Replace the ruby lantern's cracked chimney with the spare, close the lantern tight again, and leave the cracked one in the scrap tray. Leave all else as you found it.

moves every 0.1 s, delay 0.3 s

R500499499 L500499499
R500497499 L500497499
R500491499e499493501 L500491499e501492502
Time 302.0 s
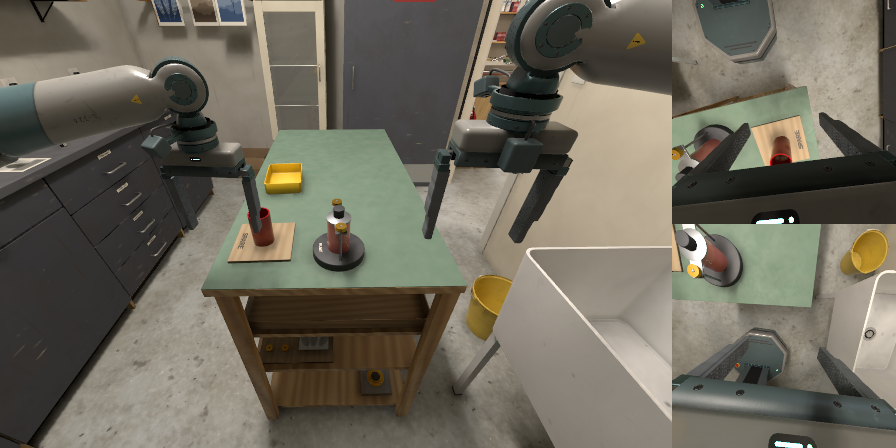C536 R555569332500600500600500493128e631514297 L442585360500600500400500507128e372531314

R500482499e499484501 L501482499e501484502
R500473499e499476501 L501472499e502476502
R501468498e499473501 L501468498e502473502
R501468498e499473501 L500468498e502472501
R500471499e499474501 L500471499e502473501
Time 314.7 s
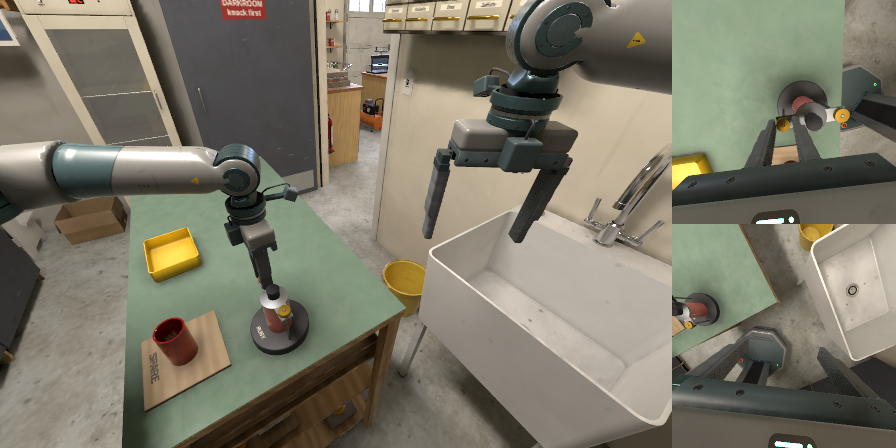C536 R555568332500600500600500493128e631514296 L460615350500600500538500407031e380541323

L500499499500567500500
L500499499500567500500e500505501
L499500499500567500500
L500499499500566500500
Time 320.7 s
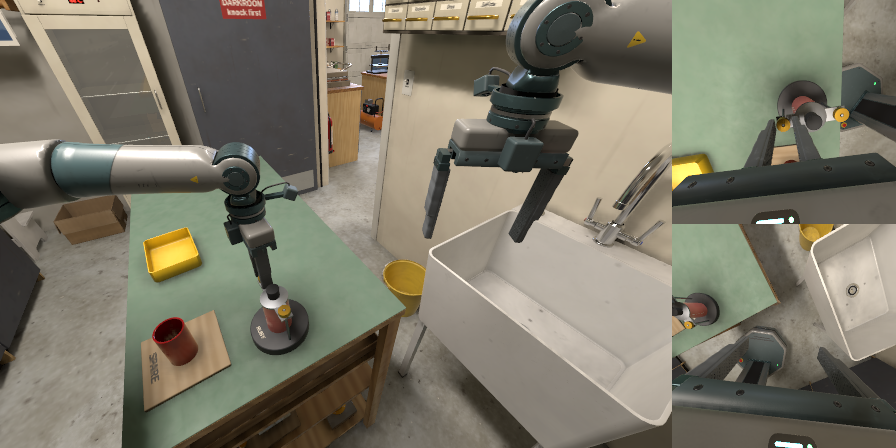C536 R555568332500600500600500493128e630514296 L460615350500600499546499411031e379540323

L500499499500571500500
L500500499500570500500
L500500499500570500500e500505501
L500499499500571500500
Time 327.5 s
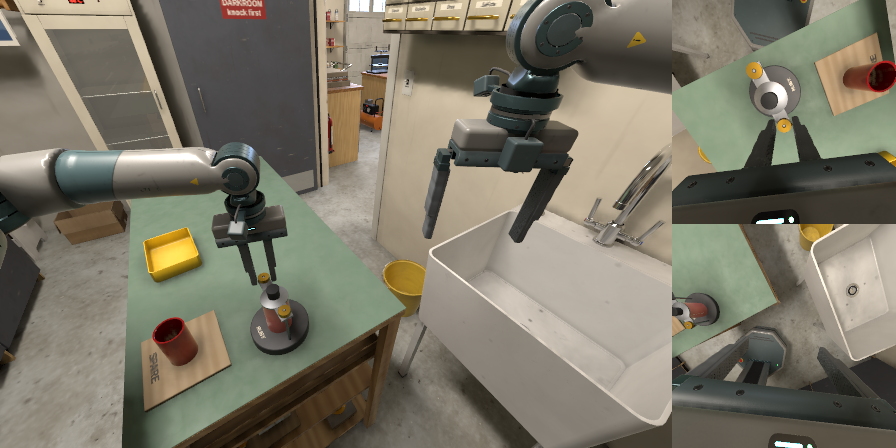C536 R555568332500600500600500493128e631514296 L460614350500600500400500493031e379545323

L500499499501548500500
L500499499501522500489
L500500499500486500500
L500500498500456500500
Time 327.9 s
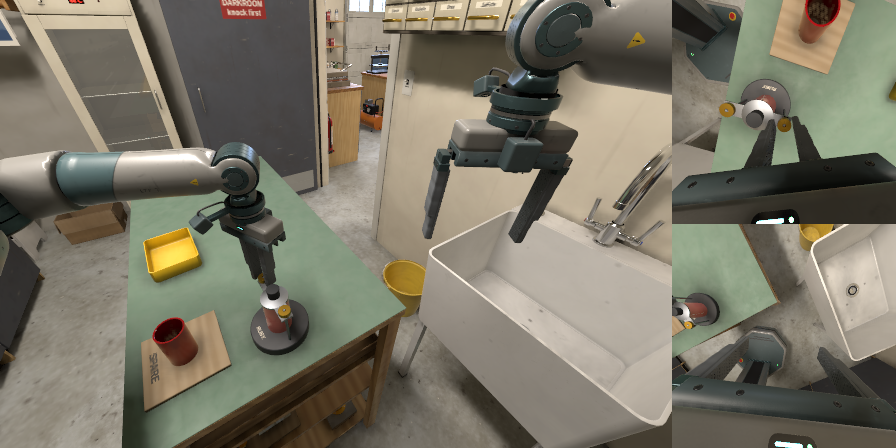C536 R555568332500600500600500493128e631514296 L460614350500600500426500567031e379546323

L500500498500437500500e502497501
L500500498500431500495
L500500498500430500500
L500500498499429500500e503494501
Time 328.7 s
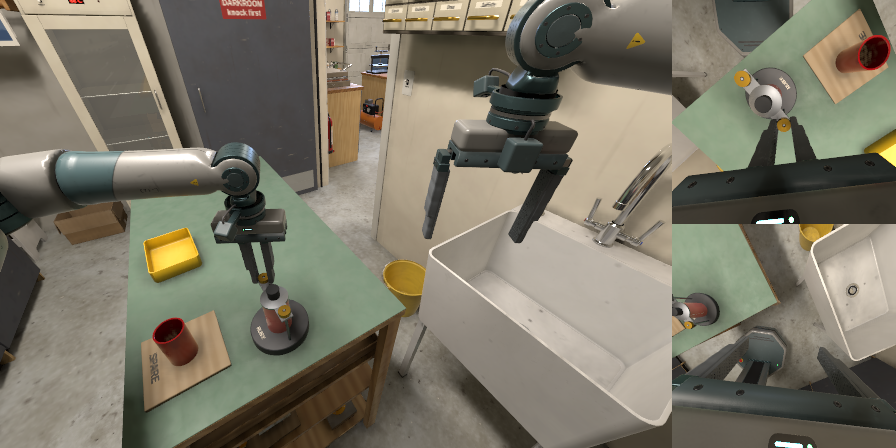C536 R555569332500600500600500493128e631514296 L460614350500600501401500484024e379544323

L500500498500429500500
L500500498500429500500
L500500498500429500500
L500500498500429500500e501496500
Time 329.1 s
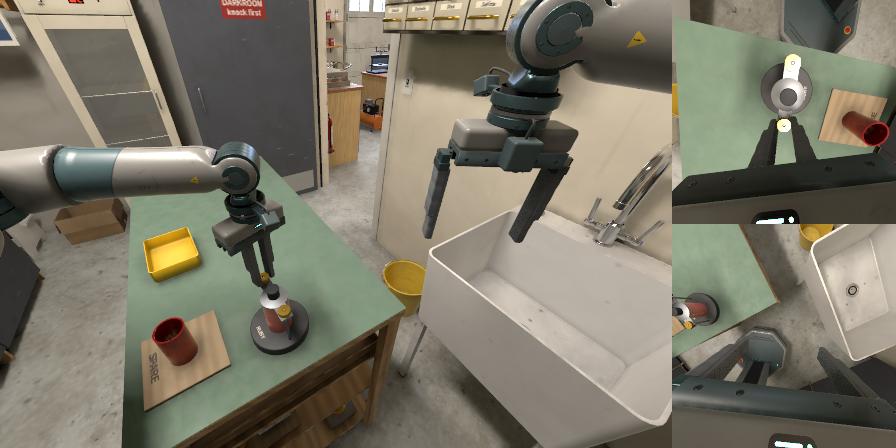C536 R555568332500600500600500493128e631514296 L460614350500600500454500411024e379541323

L500500498500429500500
L500500498500429500500
L500500498500429500500e501494500
L500500498500429500500
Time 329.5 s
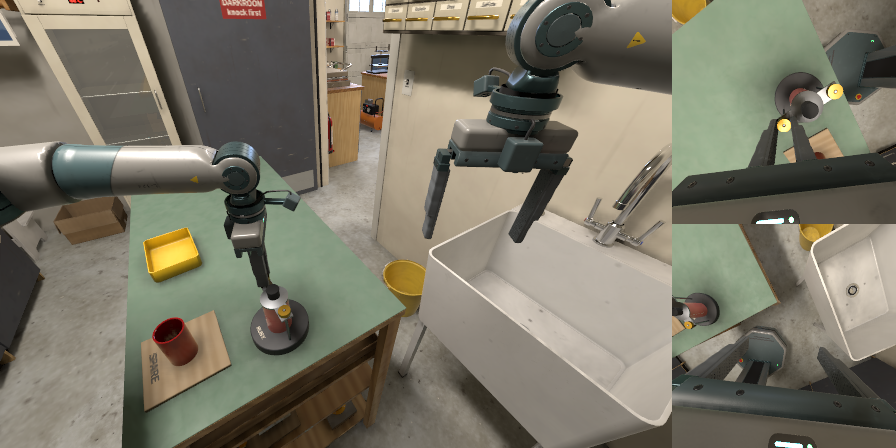C536 R555568332500600500600500493128e631514296 L460614350500600500535500406024e380540323

L500500498500429500500
L500500498500429500500e502494500
L500500498500429500500
L500500498500429500500
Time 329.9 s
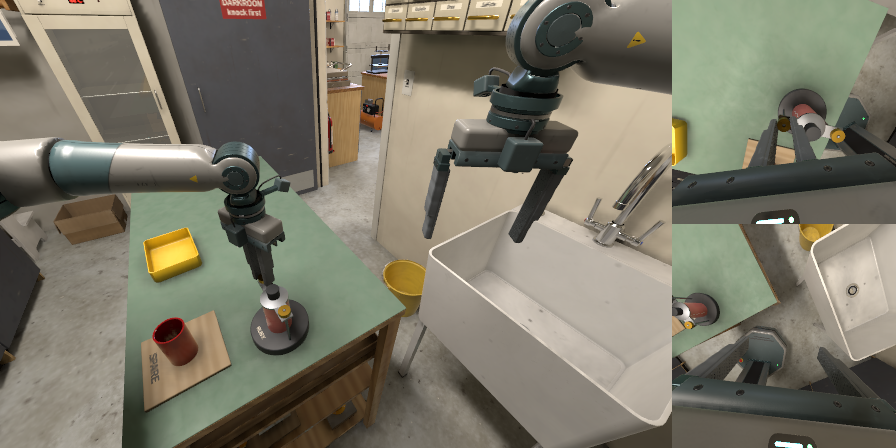C536 R555569332500600500600500493128e631514296 L460614350500600500593500463024e380538323

L500500498500429500500e502494500
L500500498500429500500
L500500498500429500500
L500499498500433500500e502494500
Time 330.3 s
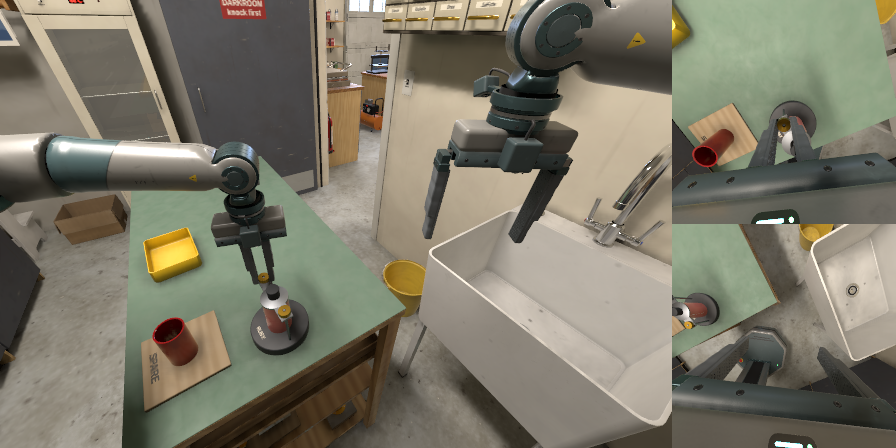C536 R555569332500600500600500493128e631514296 L460614350500600500594500534024e380536322

L500500498500452500500
hold
hold
hold
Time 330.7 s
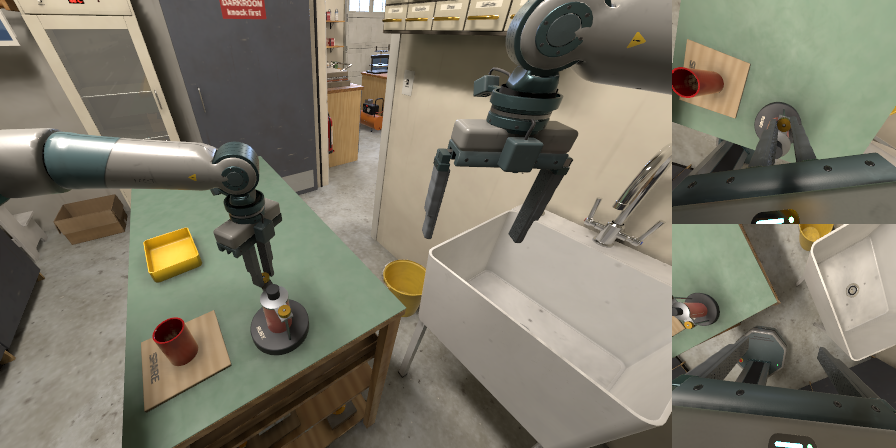C536 R555568332500600500600500493128e631514296 L460614350500600501531499595024e380533322

hold
L500499499500500500500
hold
hold
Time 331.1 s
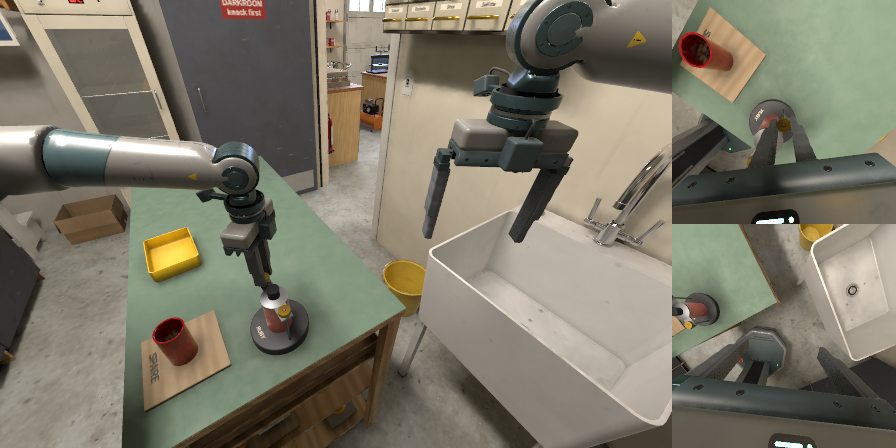C536 R555568332500600500600500493128e631514296 L460614350500600501517499599024e380533322

hold
L500499498500523500510
L501500498500546500507
L501500498500565499500
L500499499500570500500e500508502
L499499499500571500500
L500499499500571500500
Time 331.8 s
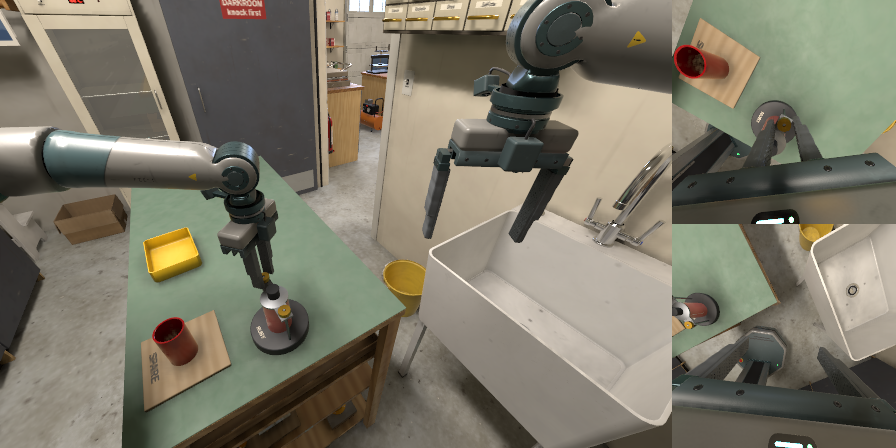C536 R555568332500600500600500493128e631514296 L460614350500600500546500589031e380535322

L500499499500571500500e501506502
L500500499500571500500
L500499499500571500500
L500499499500571499500e501508502
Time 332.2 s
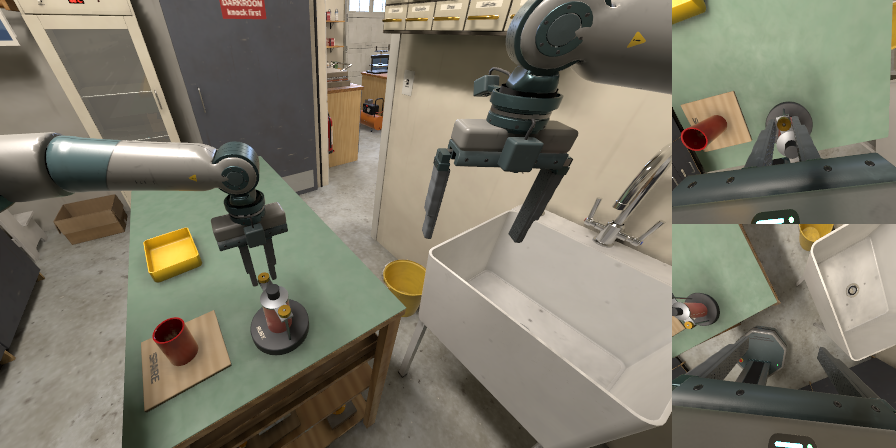C536 R555568332500600500600500493128e631514296 L460614350500600500597500526031e380537323

L500499499500571499500
L499499499500570500500
L500499499500570500500e501505502
L500499499500571500500
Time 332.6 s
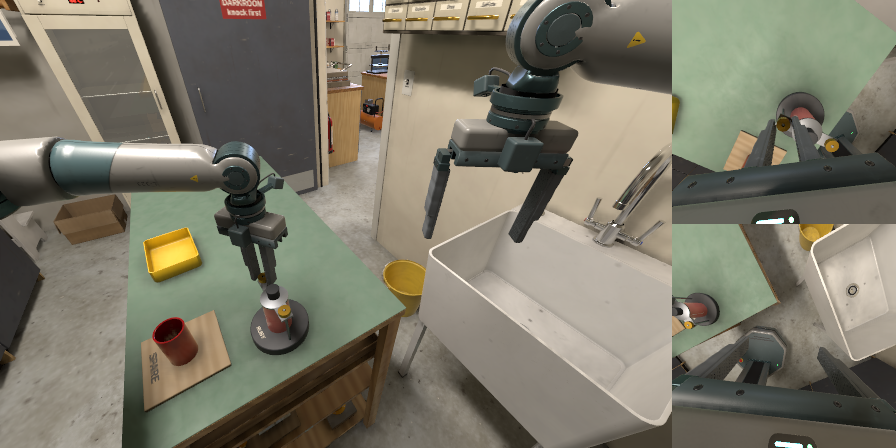C536 R555568332500600500600500493128e631514296 L460614350500600499589500455031e380539323

L500499499500571500500
L500500499500571500500e501507502
L500500499500571500500
L500500499500571500500e500504501
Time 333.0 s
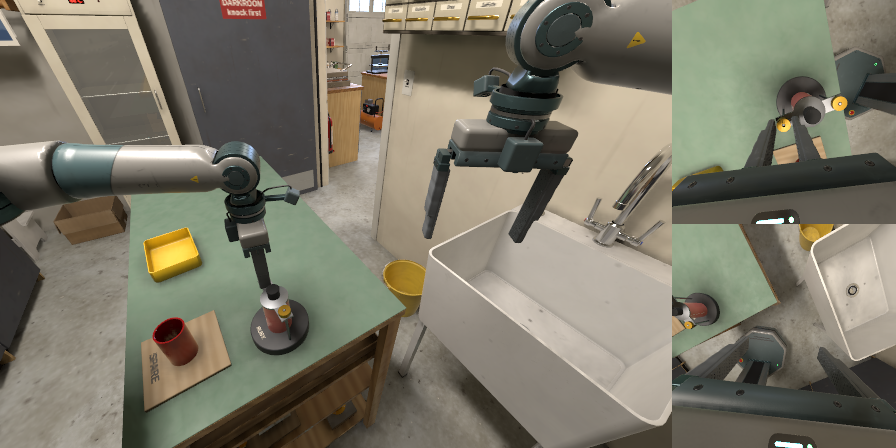C536 R555568332500600500600500493128e631514296 L460614350500600499517499401031e380541323

L500499499500571500500
L500498499500571500500
L500499499500571500500e500505501
L500499499500571500500
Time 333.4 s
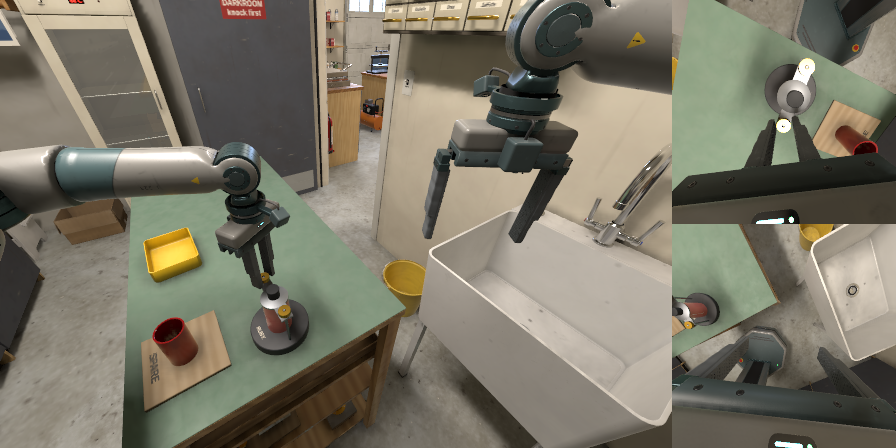C536 R555568332500600500600500493128e631514296 L460614350499600500447499415031e380543323

L500500499500571500500
L500499498500571500500e501504501
L500499499500571500500
L500499499500567500500
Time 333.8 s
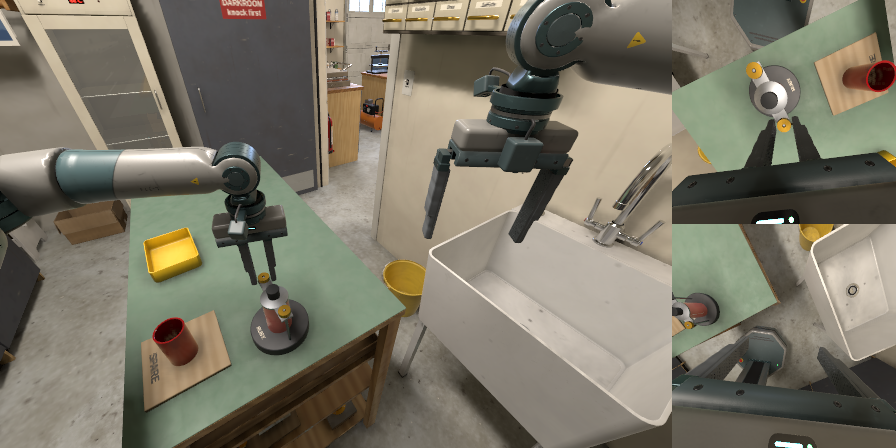C536 R555568332500600500600500493128e631514296 L460614350500600500402500482031e379544323

L500499499500547500500
L500499499500521500489
L500499499500485500500
L500499499500457500500e502497501
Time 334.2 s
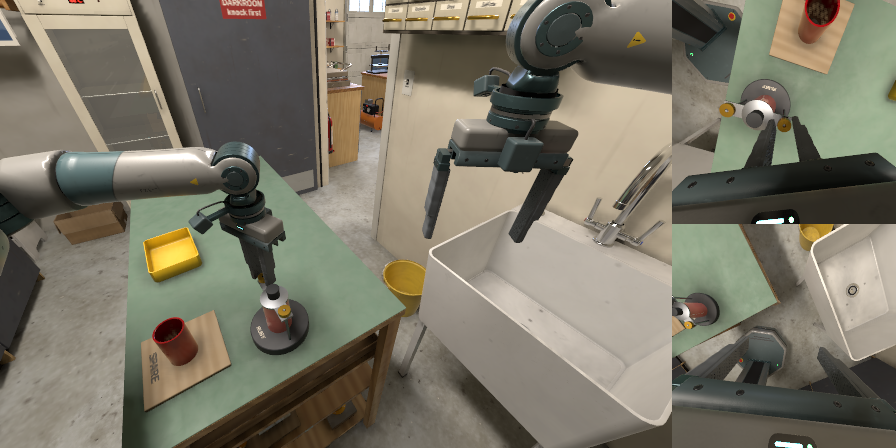C536 R555568332500600500600500493128e631514296 L460614350500600500426500567031e379546324

L500499498500438500500
L500499498500431500500
L500499498500429500494e501494500
L500498498500429500500
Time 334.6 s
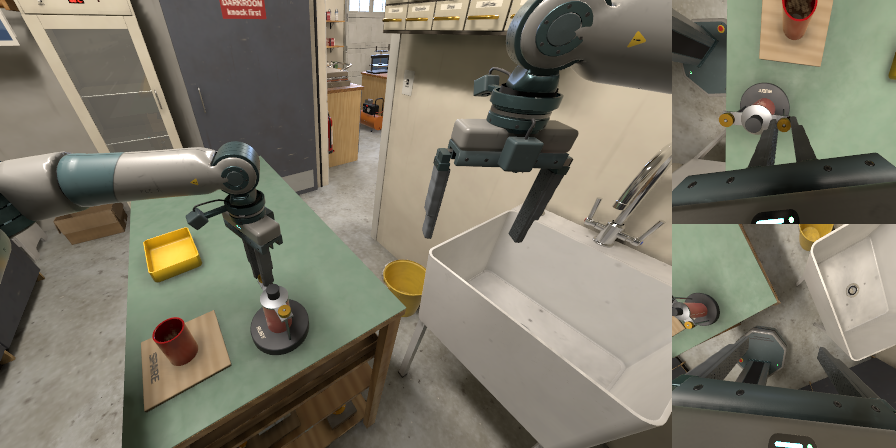C536 R555568332500600500600500493128e631514296 L460614350500600500415500553024e379546323

L500498498500429500500
L500498498500429500500
L500498498500429500500e503495501
L500498498500429500500
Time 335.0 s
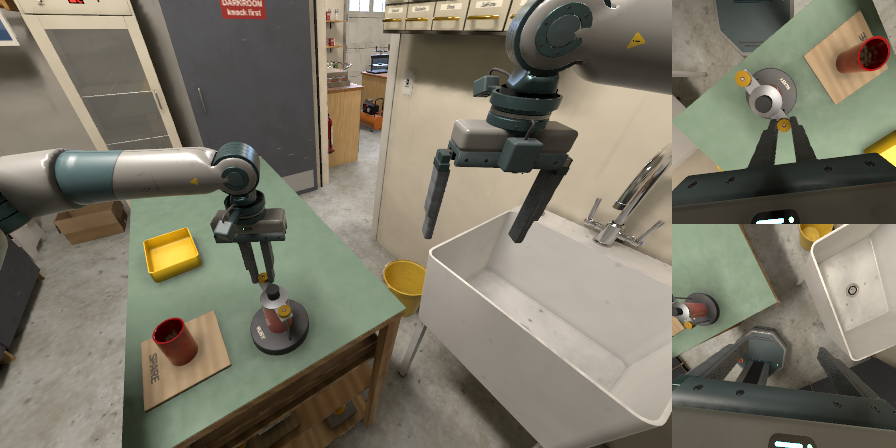C536 R555569332500600500600500493128e631514296 L460614350500600500401500484024e379544323

L500498498500429500500
L500498498500429500500e501495500
L500498498499429500500
L500498498499429500500e502492500
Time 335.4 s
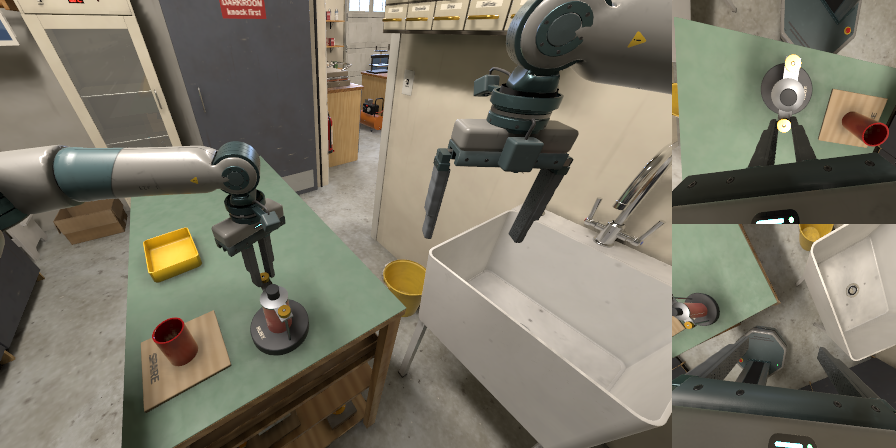C536 R555568332500600500600500493128e631514296 L460614350500600500455500411024e379542323

L500497498500429500500
L500497498500429500500
L500497498500429500500
L500497497500429500500e502493500
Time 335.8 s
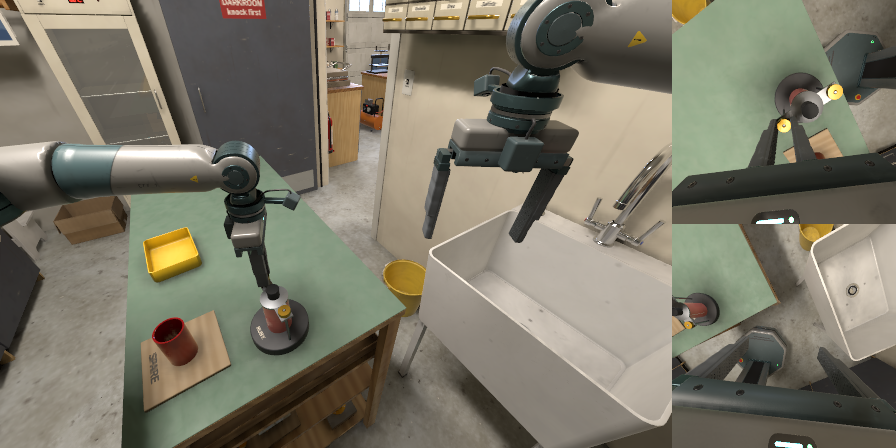C536 R555568332500600500600500493128e631514296 L460614350500600500525500403024e379541323

L500497497500429500500
L500497498500429500500
L500497498499429500500e502494500
L500497498499429500500
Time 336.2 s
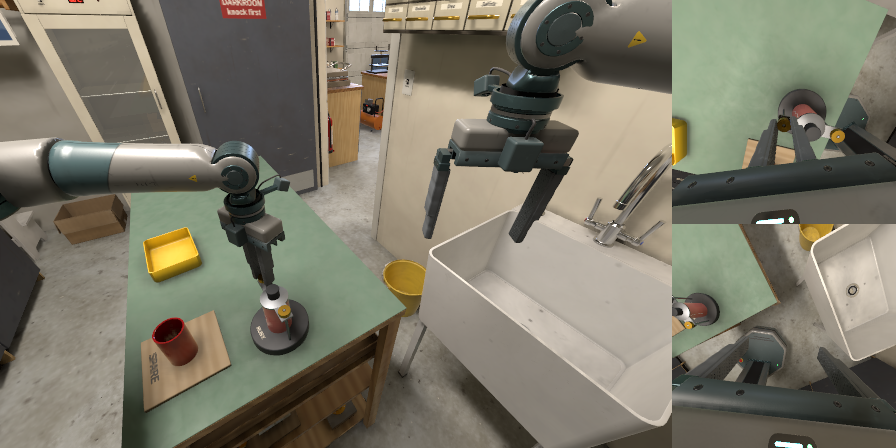C536 R555568332500600500600500493128e631514296 L460614350500600500593500463024e380538322

L500498498500429500500
L500498498500429500500e503492500
L500498498500430500500
L500498499500433500500
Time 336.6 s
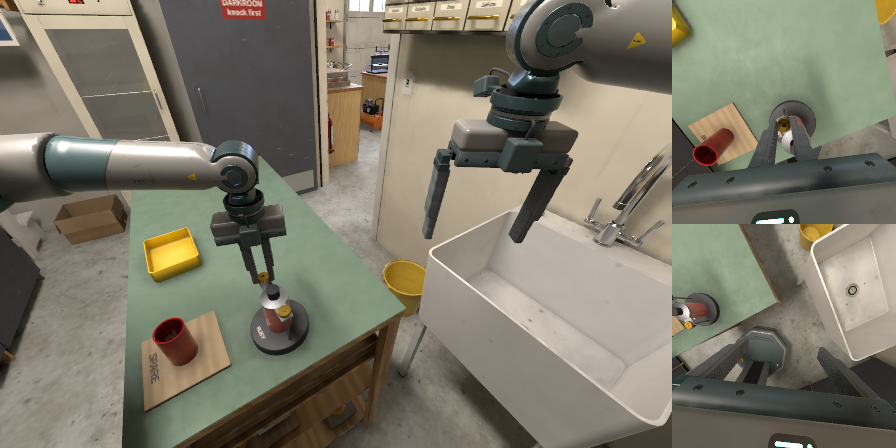C536 R555568332500600500600500493128e631514296 L460614350501600500594500535024e380536322

L500499499500452500500
hold
hold
hold
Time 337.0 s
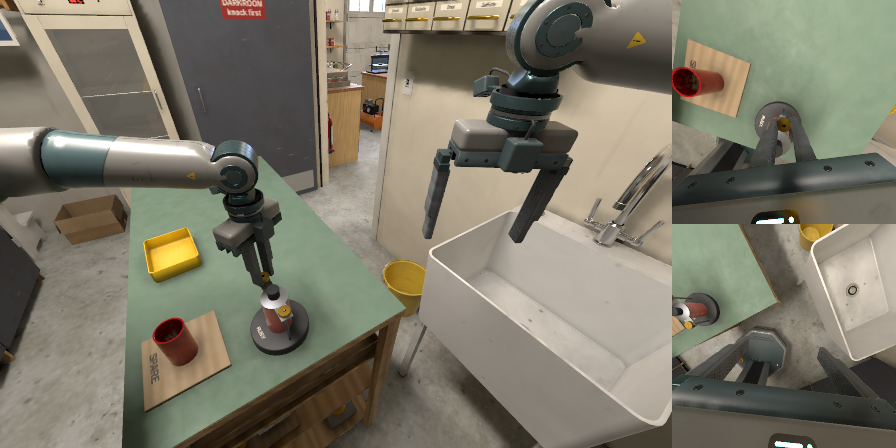C536 R555569332500600500600500493128e631514296 L460613350500600501530499595024e380533322

hold
L500495499500500500500
L500491499
L500488499
L500486499
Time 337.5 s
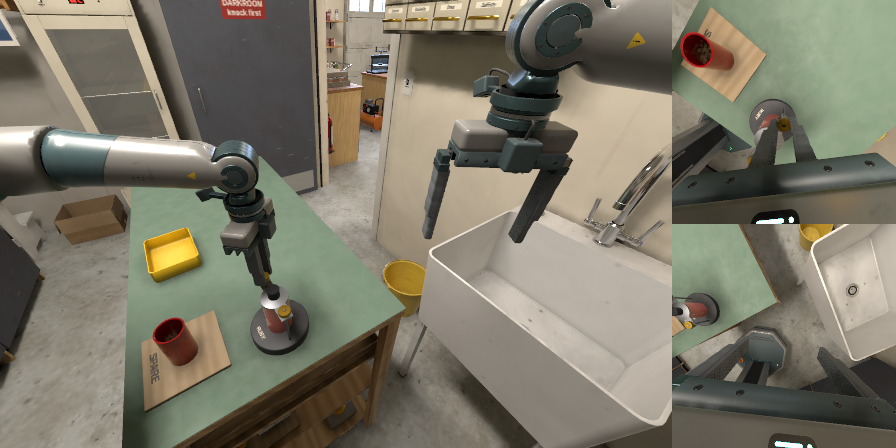C536 R555569332500600500600500493128e631514296 L460613350500600501517499598024e380533322

L499480499500502500500e501489497
L496474501500507500500e497490495
L486476508500523500500e489510495
L474484515500539500500e483523494
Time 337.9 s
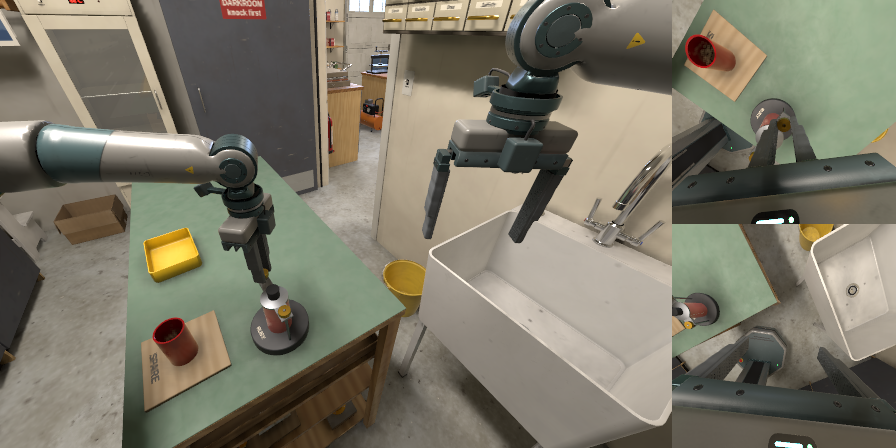C536 R555569332500600500600500493128e631514296 L460610350500600501517499598024e380531321

L465497520500551500500
L462505522500557500500
L465514520500560500500
L471524517501562500500
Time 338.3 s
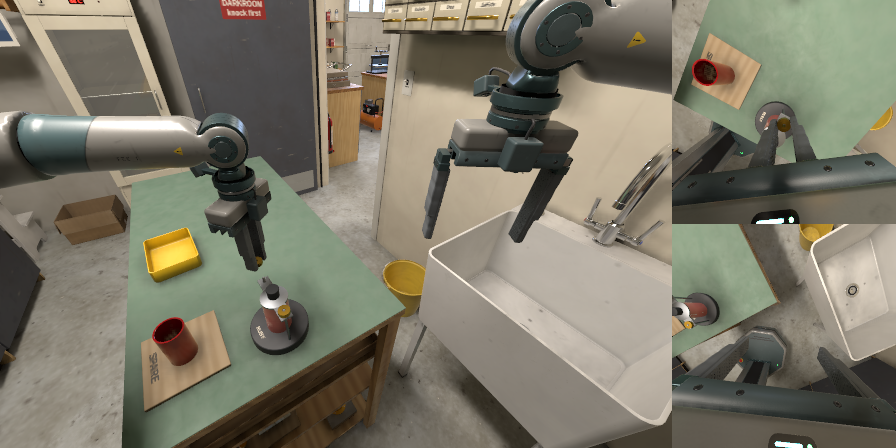C536 R555568333500600500600500493128e630514297 L454603354501600500545500589024e375535319

L475533514501563500500
L479540512501564500500
L481543511501565500500
L483545510501565500500
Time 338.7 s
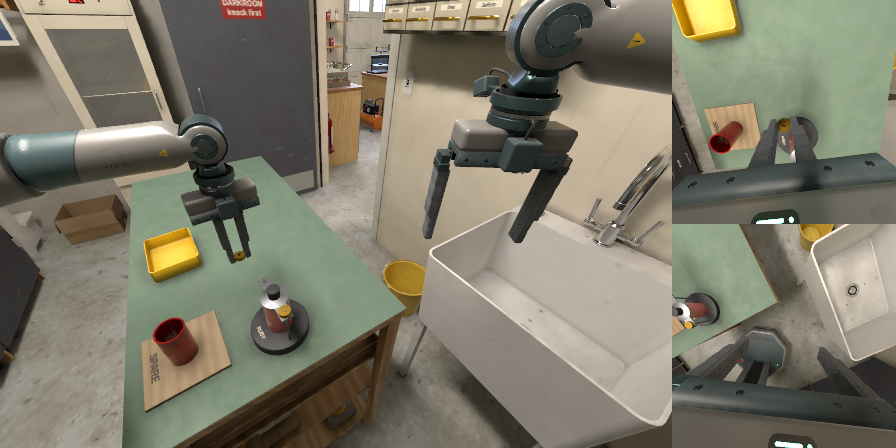C536 R555569332500600500600500493128e631514296 L443608361501600499592499539024e370543316

L484545509501565500500
L484546509501563500500
L485546508501557500500e498520499
L489542505501540500500
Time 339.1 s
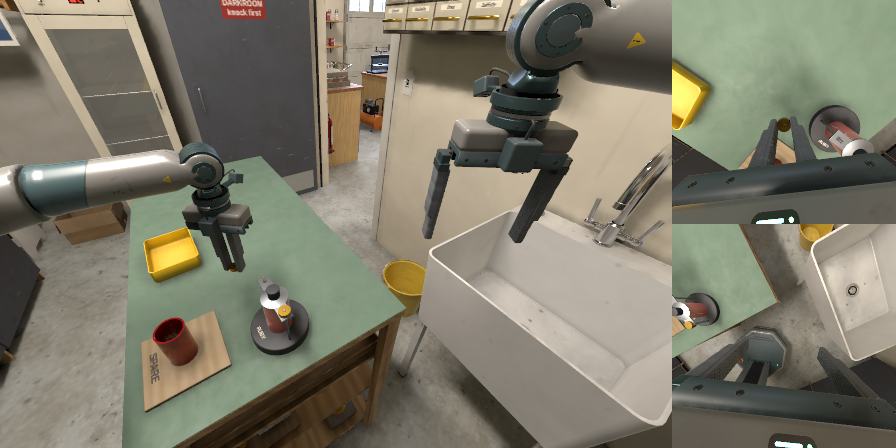C536 R555569332500600500600500493128e631514296 L437623365500600499594499465024e368553315

L495534502501522500500
L499525500
L501517499
L500509499500500500500
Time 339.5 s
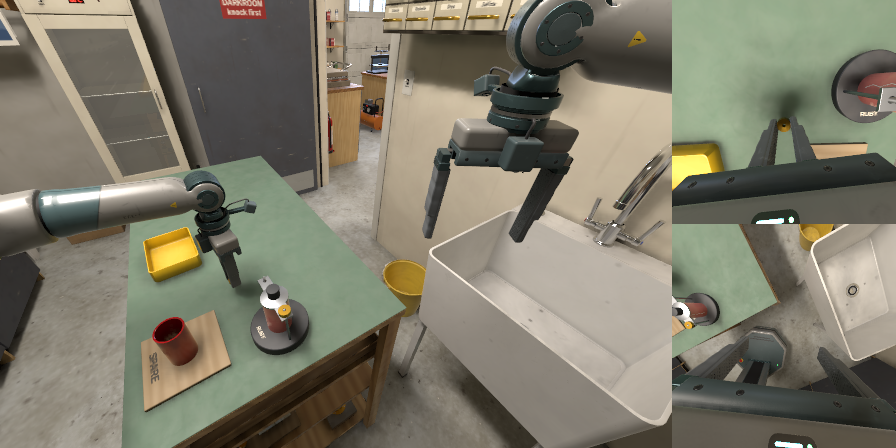C536 R555568332500600500600500493128e631514296 L432637367500600499560499420024e367557314

hold
hold
L500500499500500500512
hold
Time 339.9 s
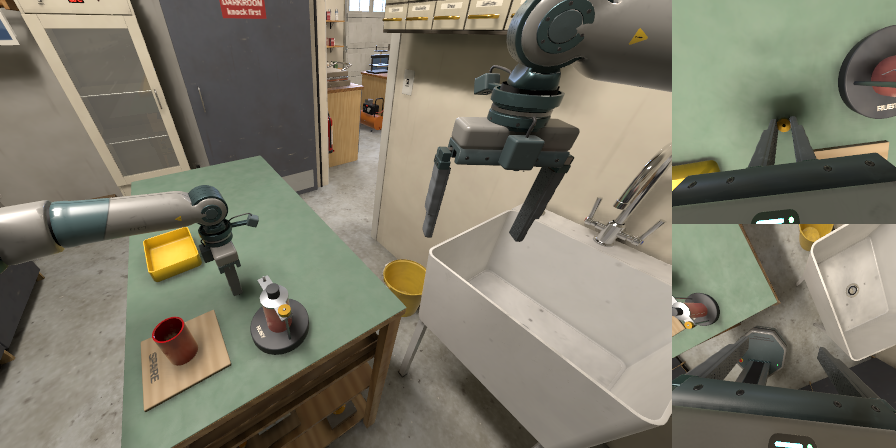C536 R555568332500600500600500493128e631514296 L432644368500600499554500416024e367560314

hold
hold
hold
hold
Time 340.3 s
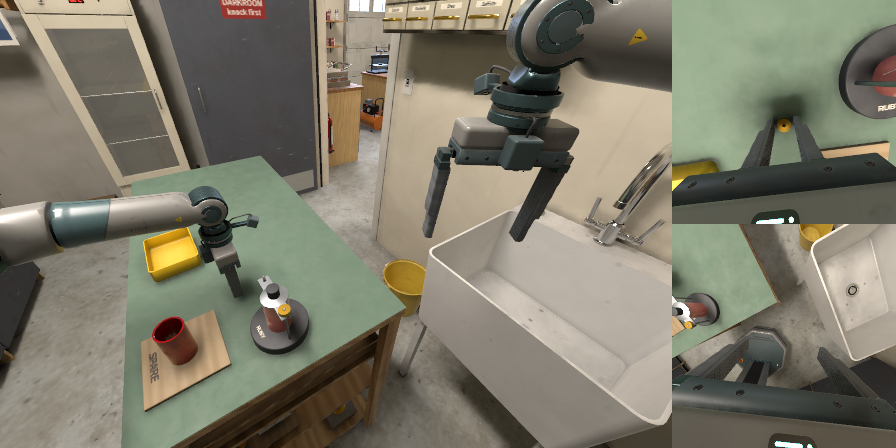C536 R555568332500600500600500493128e631514296 L432644368500600499554499416036e367561314

L501486499500501500500
L502472498500504500500
L506456495500520500500
L510449490500537500500
L514446487500554500500
L516448484500562500500e503475502
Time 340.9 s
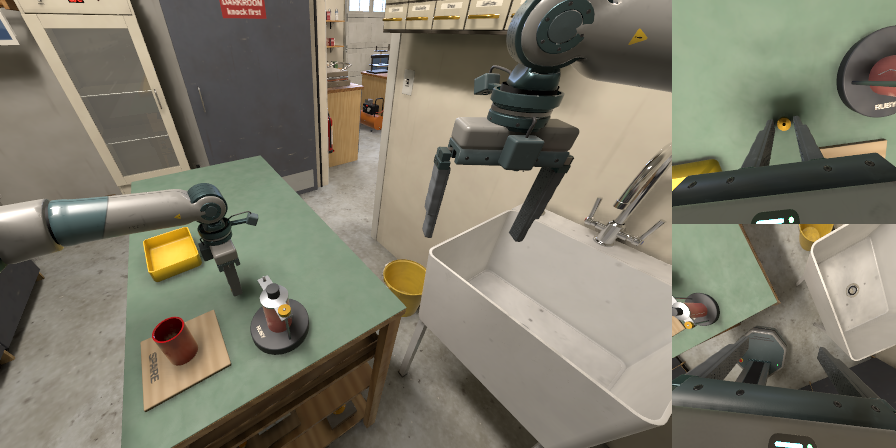C536 R555568332500600500600500493128e631514296 L432639367500600499552499414036e367558314

L517449483500567500500
L518450483500568500500
L520453481500569501500
L523457478499569501500
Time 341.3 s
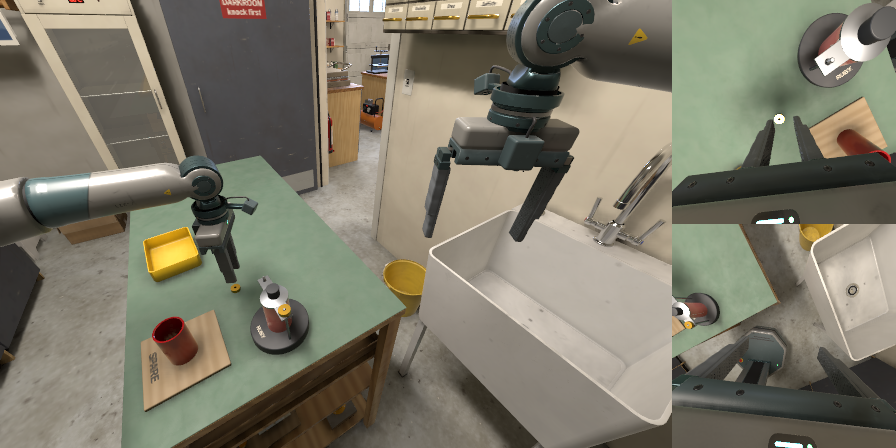C536 R555568332500600500600500493128e631514296 L437622363500600500493500400036e367550314

L529468473499569501500e513486510
L535478469499569500500e517489513
L539489464499568500500e519494515
L540494463500568500500e522498517
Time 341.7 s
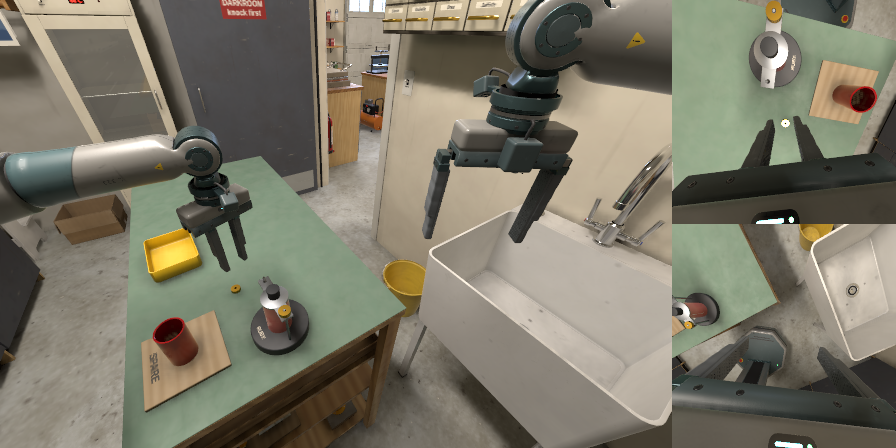C536 R555569332500600500600500493128e631514296 L442608358499600500430500428036e369545315

L541497462500568500500e525500519
L541498462500568500500e527501520
L540499462499567500500e530502521
L538499464499564500500e532503521
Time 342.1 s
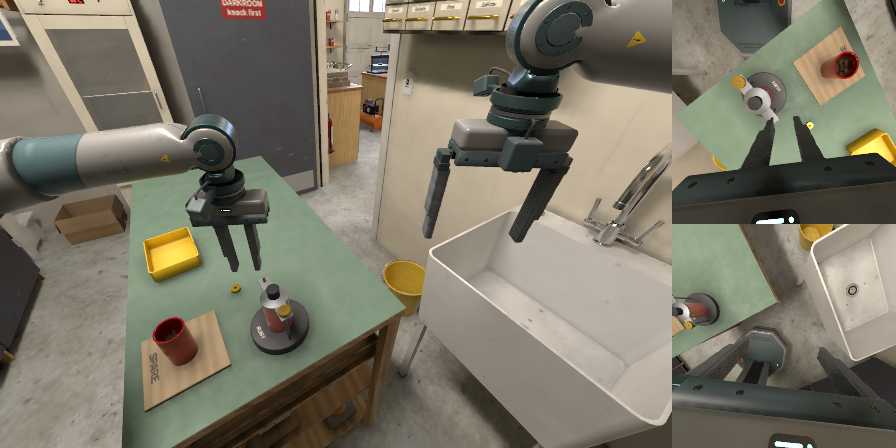C536 R555568332500600500600500493128e631514296 L454603347499600501400499501036e375542320

L532499470499554500500e529503518
L524499477499541500500e521501513
L514499486499524499500e513501507
Le505502503
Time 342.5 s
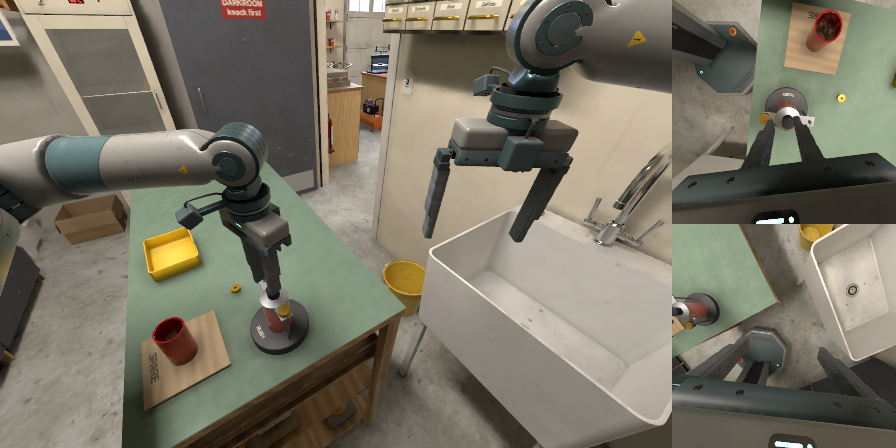C536 R555568333500600500600500493128e630514297 L469603333499600501437499578036e387542328

L501499497500503499500
hold
hold
L500499499500500500500
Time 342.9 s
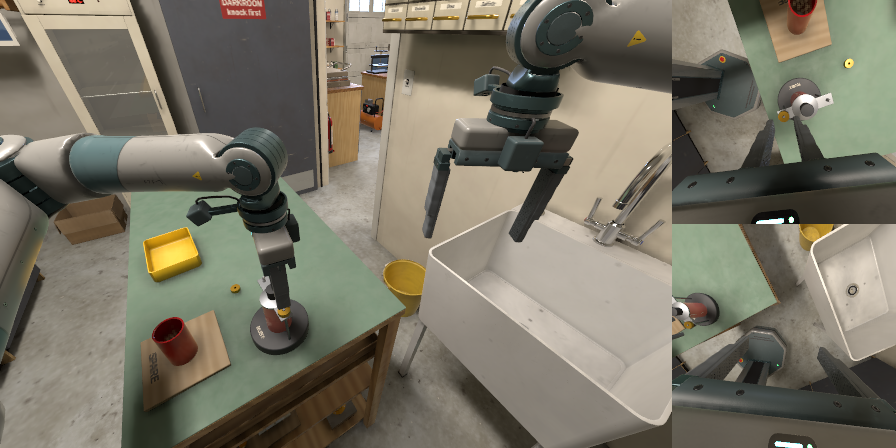C536 R555568332500600500600500493128e630514296 L474602329500600500462500592036e390542330

hold
hold
L500510499
L500521500
L500528499
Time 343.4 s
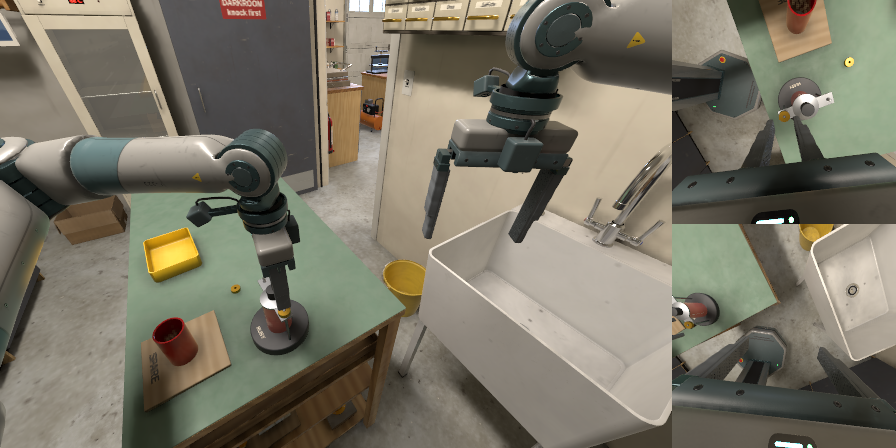C536 R555568332500600500600500493128e630514296 L474603329500600500462500592036e390543330

L499527500
L499522499
L500517499
L500510498
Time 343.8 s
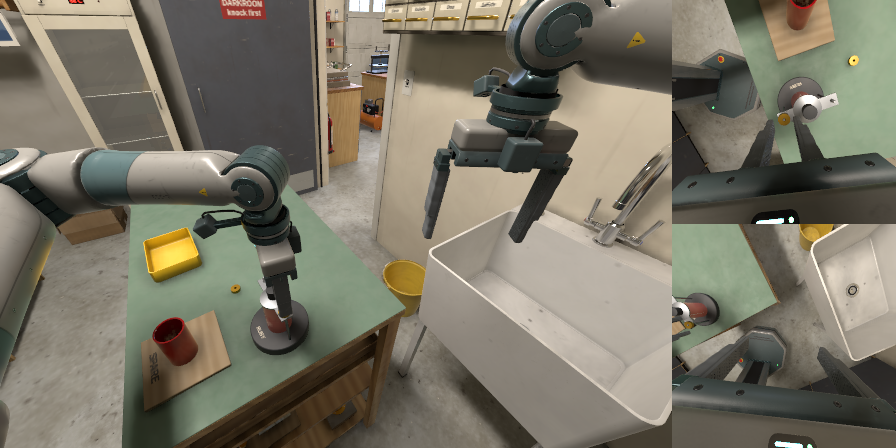C536 R555568332500600500600500493128e630514296 L474610329500600500462500592036e390548331

L500505498
hold
L500500499500500500484
hold
